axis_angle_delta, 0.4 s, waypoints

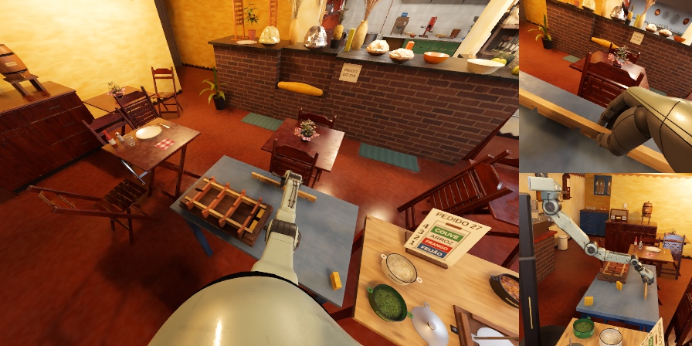R 803 -241 39, 18 25 -95, 81 -58 0, 9, tips 19 42 148, 31 70 150, 8 70 150, -14 49 76. Base. Head -7 46. Camera 110 -10 887, 69 -8 -72, -12 -99 0

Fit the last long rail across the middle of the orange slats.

position: -0.4 1.0 3.4; gripper: 0.0; thumb: 0.2 2.2 -0.8; index: -0.2 -1.2 -0.4; middle: -0.1 -1.2 -0.5; ring: 0.0 0.0 -0.5
